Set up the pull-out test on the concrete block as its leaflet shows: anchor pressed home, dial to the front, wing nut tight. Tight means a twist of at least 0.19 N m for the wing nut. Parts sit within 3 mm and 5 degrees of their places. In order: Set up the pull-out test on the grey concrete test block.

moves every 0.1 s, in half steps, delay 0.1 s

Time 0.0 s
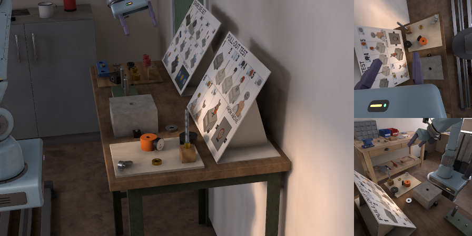C525 R461626655530575442405523481072e374580645

hold
R508514492498494501500
R523534477496486501495
R535552464491480502500
R541562457489476503487
R546566454489474503500
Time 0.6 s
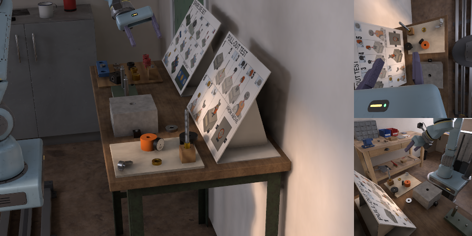C525 R466634649536573442407521469065e375580644

R546568453487474501481
R546568454487474501500
R546568454487472503486
R548572453485472502500
R546570453483474502500
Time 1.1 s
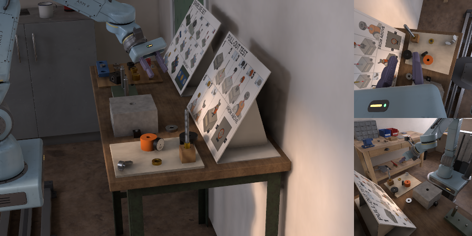C525 R479654636548567444418513444033e382582645

R546568454483474502500
R548570453483474502500
R543562458485478500500
R534550468488482499500
R520530479492488500500
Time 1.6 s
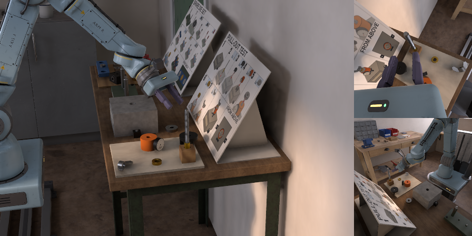C525 R490672624560560447432502426034e397587646

R508512492
hold
hold
R502502499
R510506492
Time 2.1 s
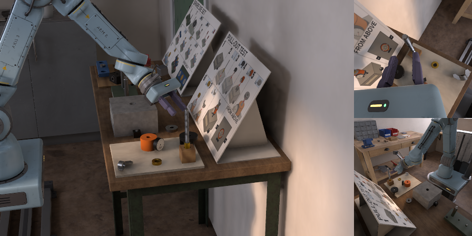C525 R492675622561559447435500424034e401589647

R519510484
R525516476
R528516474502502499493
R529512479
R523504485500500500491
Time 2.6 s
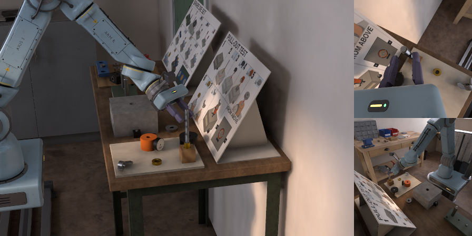C525 R498678617561559447434501425027e406591646

R515502492
R512500495
hold
hold
R500500500500500500478
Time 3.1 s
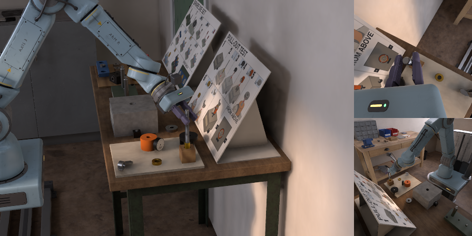C525 R502678615561559447435500424022e409593646

hold
hold
hold
hold
hold
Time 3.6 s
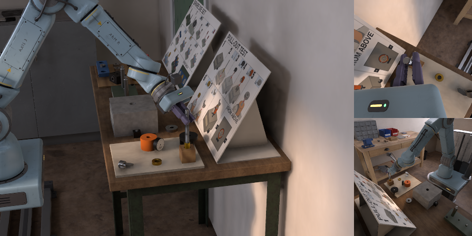C525 R502678615561559447435500424011e409593646

hold
hold
R500480500
R500456500
R498436499
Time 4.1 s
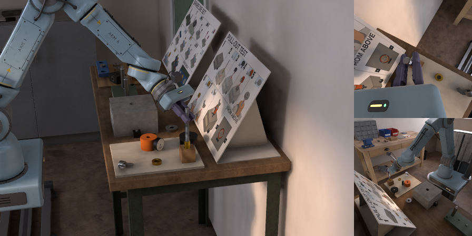C525 R502676615561559447435500424011e409593645

R498430501
R490434514500498500500
R479444532500494500500
R461466558500486500500
R447486579500480500500
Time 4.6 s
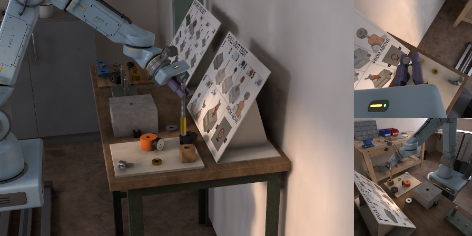C525 R498659620563559450437501422011e397587643

R442494590500480500500
R443494588501480502500
R440494589501478502500
R440494589500480500500
R440496591500480500500
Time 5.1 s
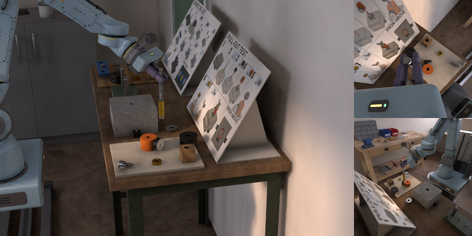C525 R482657644571560464454501411011e382581643

R440496589500478500500
R441494587500478500500
R442494592499478498500
R443494588499480498500
R444496582501482498500
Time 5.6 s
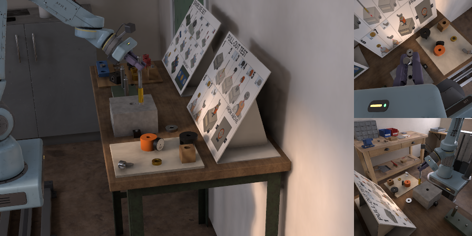C525 R466656669578559479474500404011e371579643

R459508557500486500500
R484518529
R497514510500498500500
R499506502
hold
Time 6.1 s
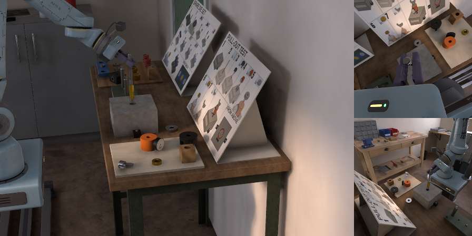C525 R459658680580558485482500402011e369579644

hold
hold
R502502501
R504506501501500502500
R502508499
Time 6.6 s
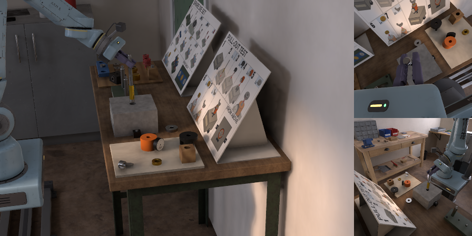C525 R459659680580559485482500402011e369579644

R501510498
R500510500502500501500
R502508501
R500508500
R500508500
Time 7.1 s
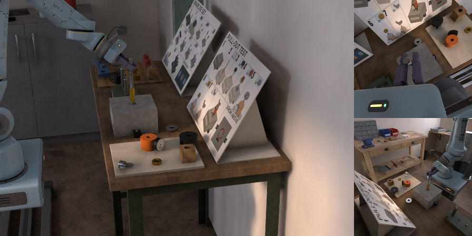C525 R460661680579560486482501402011e371580645

R500506500
hold
hold
hold
R500518500
R500538500
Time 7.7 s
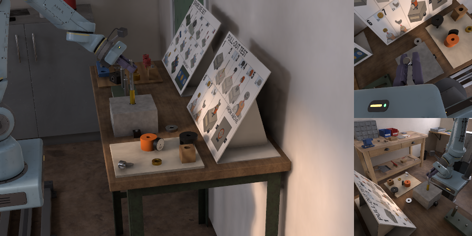C525 R460662680579560486482501402011e371580646

R499546502
R499544502
R500538500
R500526500
R500520500
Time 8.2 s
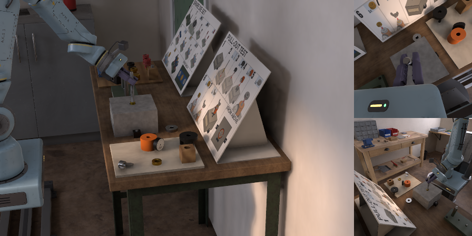C525 R460673680579560486482501402011e378582651

R500518500
R500520500
R502526501
hold
hold
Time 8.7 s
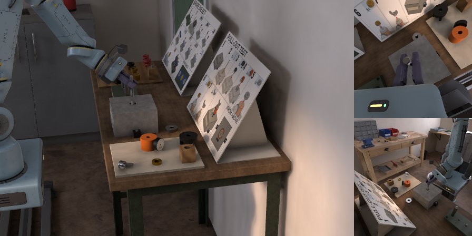C525 R459676680580559486481501402011e381582653

R502516501
hold
R502514501
R502510501
R502504501
R502500501
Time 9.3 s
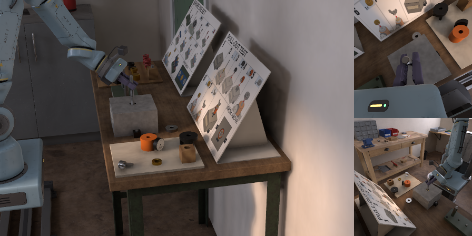C525 R460677680580559486482501402011e381583653

R502498501
R502496501
hold
hold
R500500500500500500500
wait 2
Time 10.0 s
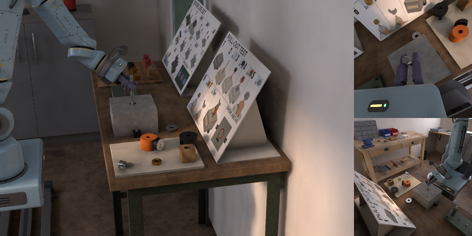C525 R459677680579559485482500402011e381583653

hold
R500500500500500500518
hold
hold
hold
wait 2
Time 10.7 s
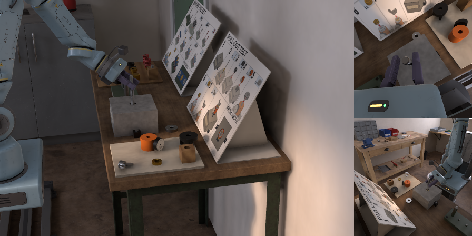C525 R459677680579559485482500402029e381583653

R494496500
R482484499
R468468497501500502500
R458452493501502504500
R472444480498506506504
R516448459498508508500
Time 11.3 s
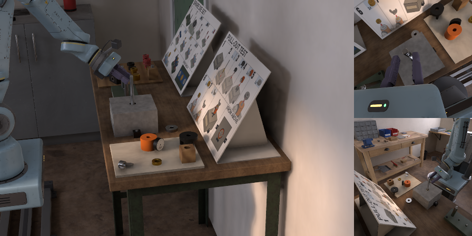C525 R453670679578561486481501402029e372580647

R553460442499506510514
R569476436499502510500
R570488434500498508515
R575500431500494508500
R572508435500488508514
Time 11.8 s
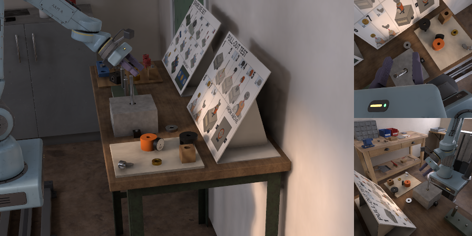C525 R465660665572567483478498402050e369579641

R571520437500484506500
R563526443501482504510
R552528454501482504500
R541526466501484504500
R535526472501484504500
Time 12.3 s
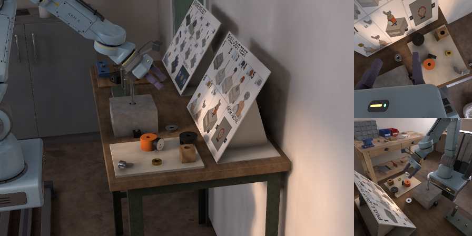C525 R483666648570571493492498400070e382581641

R530528473501484502500
R528530474501486502500
R524530480499486502500
R524532480499484502500
R526542480499480504500
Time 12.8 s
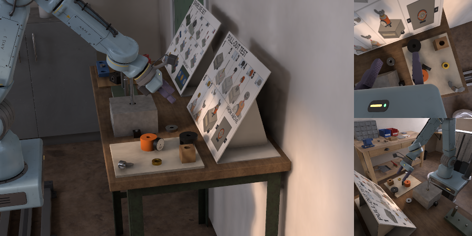C525 R492674641568573504507499400070e393585634

R530560473501476504500
R533572472501472504500
R525566478501474502500e556548416
R517548484502482501500
R508524494500490500500
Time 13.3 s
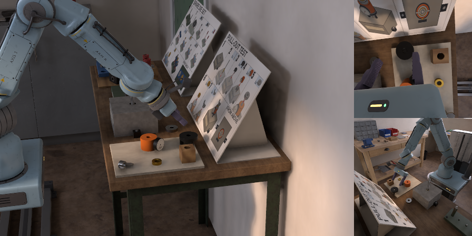C525 R499689634563575519529500404070e408594614

hold
hold
hold
R511516507501504502500
R522534512
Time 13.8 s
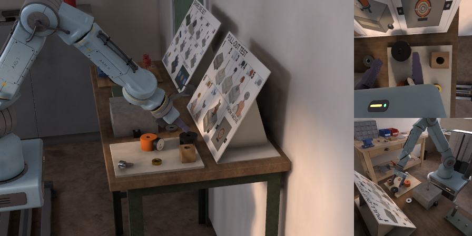C525 R500693634562575522533500406070e411597610

R522548517501504502500
R513546514
R506534510
R501520502e514508510
Re505504495
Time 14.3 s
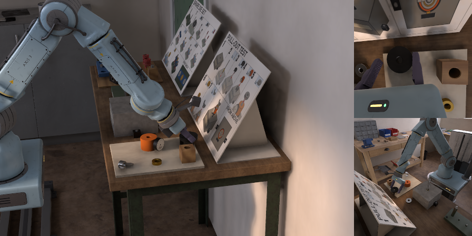C525 R504703637562576521530501405070e420601623

hold
R499500502
R500500500502500501460
R500500500502500501460
R500500500500500500460
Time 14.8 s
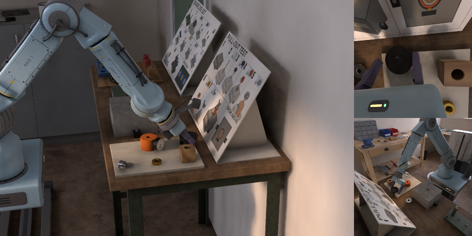C525 R504704637562576521530501405070e421601622

R499500502500500500460
R500500500500500500490
R500500500500500500490
R500500500500500500490
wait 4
R499480502
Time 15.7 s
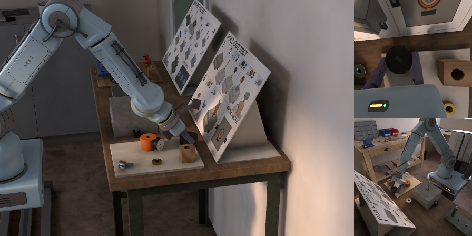C525 R504704637562576521530502405055e421602621

R497456503500502500500
R488428507500508500500
R477412515499514502500
R466402526499518502500
R456406531499522504500
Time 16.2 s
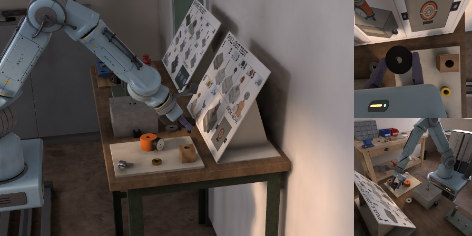C525 R502690639562576517525502403055e411595617

R447414541499524504500
R440424544499524502500
R434434550500526500500
R427444555500526500500
R424454558498526499500
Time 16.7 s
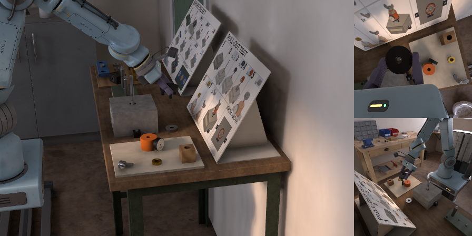C525 R487668650563578502502501400055e389583628

R422462557498528499500
R418470563500530500500
R418478563501532498500
R424486558499534496500
R430494551497534495500
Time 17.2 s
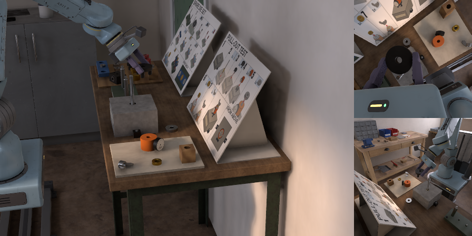C525 R465658667561577484475500403055e371579639

R451514534499524496500
R476534518501514498500
R492538508
R499532504500502500500
R500518500
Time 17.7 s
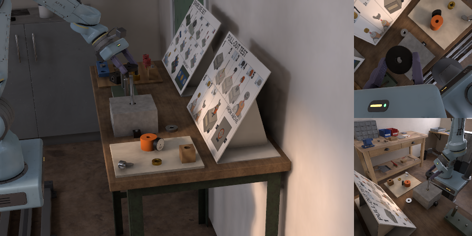C525 R454663675559575471457500410055e374580641

hold
hold
hold
R502500501
R504504501502502501500
R504512501
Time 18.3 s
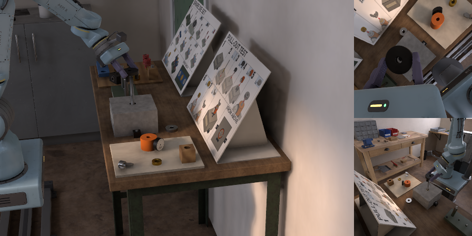C525 R454665675559575471456500410055e376580642

R502518501
R500528500
R500540500501500498500
R500548500
R500552500
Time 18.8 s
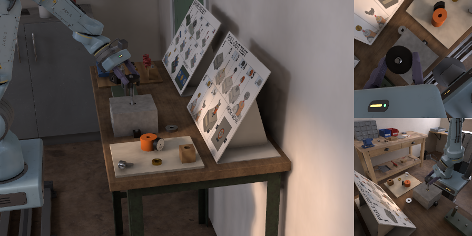C525 R455672675559576471455500411055e382582643

R502552501
R500546500
R500534500
R500520500
R500508500
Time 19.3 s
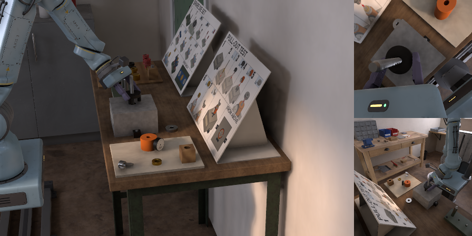C525 R454685675559575471455500411055e393585645

hold
hold
R500500500500500500517
hold
hold
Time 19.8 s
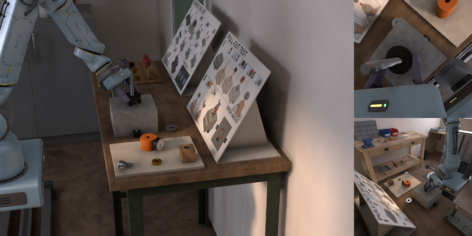C525 R454686675559576471455501411058e394586646

hold
hold
hold
R491494502
R476482506
R452468508501502502500
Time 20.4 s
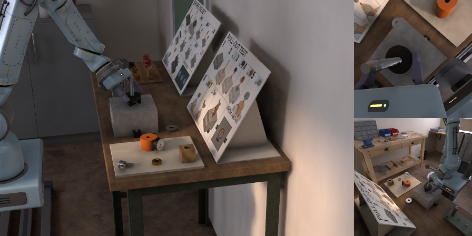C525 R454686675559575471455501411072e393585646

R433456502504502507500
R434456482509504513500
R454468454513508520500
R472478434516510523500
R492488423516510525500
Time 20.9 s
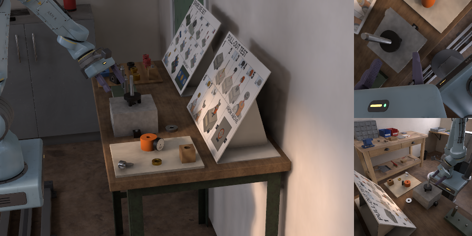C525 R439676672551582475452502412072e370579641

R507492415518510526497
R529502410520512526500
R541512410519512528496
R556526418517510528500
R565536431514510525500
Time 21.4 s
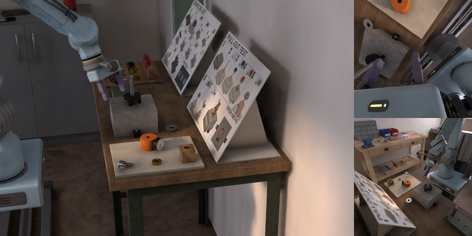C525 R443675649527595486442505419068e365579638

R570546442514510525500
R575554452514510525500e624534449
R569552467511508522500e613540450
R557544480508506517500
R533528493504504509500
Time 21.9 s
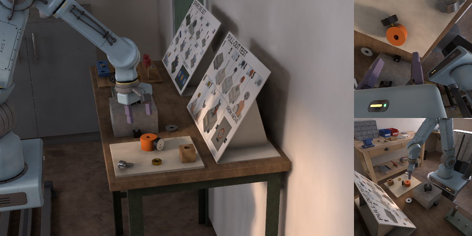C525 R462687634504600498434501425068e395586626

R511510497
R500500500
hold
hold
R499512502
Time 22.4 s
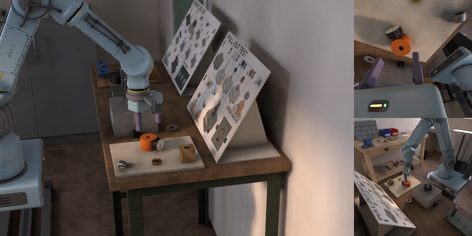C525 R466691632500600500433500426068e402589624

R501528502502502501500
R503540503502504501500
R501546502
R501544504
R503540505
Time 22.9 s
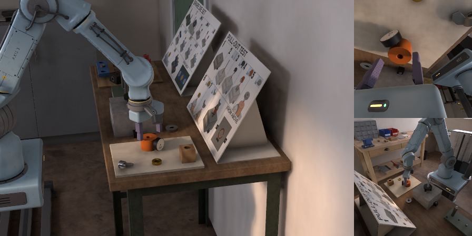C525 R467700633500600500431500427068e407592623

R503528503
R502516501
R500506500
hold
R500500500500500500460
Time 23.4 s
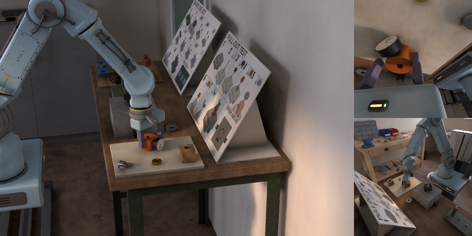C525 R467706634500600500431500427068e412595623

R500500500500500500460
R500500500500500500460
R500500500500500500460
R500500500500500500490
R500500500500500500490
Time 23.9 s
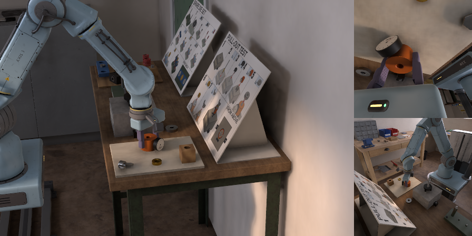C525 R467706634500600500431500427049e412595623

R500500500500500500490
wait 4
R499480502
R499460504500502500500
R500442508500514500500
R498434514500528500500
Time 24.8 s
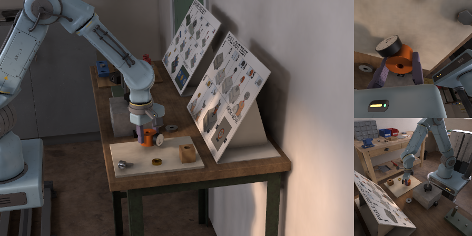C525 R467700634499600500430499429049e410593623

R497432520501534498500
R494434523501536498500
R496442524500538500500
R495446526500538500500
R495452528501536498500
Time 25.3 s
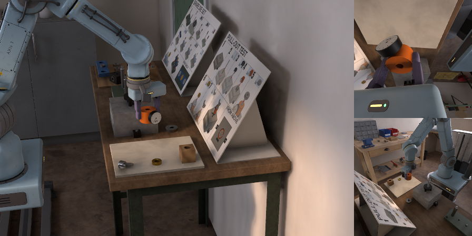C525 R466684640499600500410499456049e399587629

R493454531501538498500
R493456531500538500500
R492460531500536500500
R490464535501536498500
R492466537501536498500
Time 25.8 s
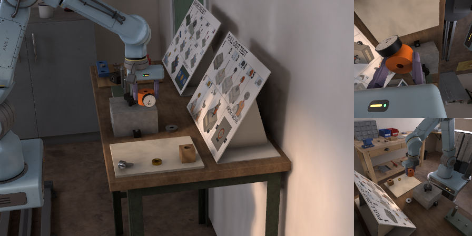C525 R464672649499600500400499491049e393585633

R494468536500538500500
R492472535500538500500
R491474539498538499500
R491476539498536499500
R491478539501536498500
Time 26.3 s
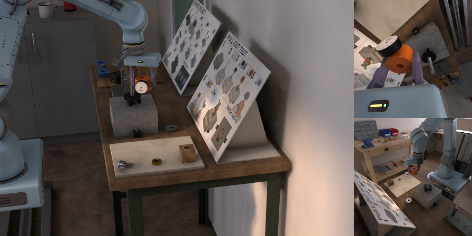C525 R462665659499600500404499527049e389583637

R492482537501538498500
R489484539498538499500
R491484539498536499500
R492486537501536498500
R493488533501536498500
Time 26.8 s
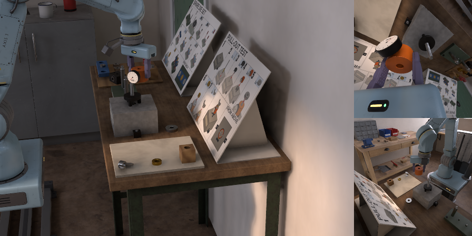C525 R460661670500600500419500558049e388583641

R492490535500538500500
R492490535500538500500
R493492533500536500500
R492492529498536499500
R492494529498536499500
